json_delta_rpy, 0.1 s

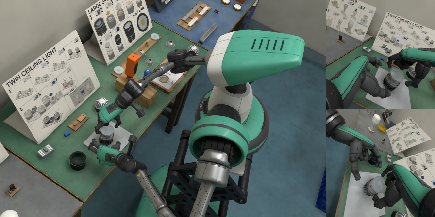R 447 87 88, -1 1 -100, 70 71 1, 43, tips 15 7 118, 15 87 119, 7 43 74, -10 41 66, -21 39 60. L 431 147 82, 28 -77 -58, -94 -34 -1, 80, tips 15 1 124, 24 -94 126, 7 -94 125, -10 -40 66, -21 -39 59. Base. Camera 208 972 1384, 3 -64 -77, -95 -26 18

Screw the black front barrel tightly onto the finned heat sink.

{"right": {"position": {"x": 0.5, "y": 0.3, "z": 4.3}}}
